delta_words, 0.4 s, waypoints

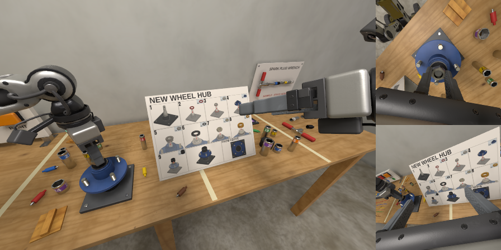R 153 109 227, -54 48 69, 84 25 48, 110. L -263 272 252, 0 100 0, -79 0 62, 27. Base. Camera 1272, 0 54 84, 100 0 0

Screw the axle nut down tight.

R right 0 L down 1 tipaway 0 open 15 B500500500
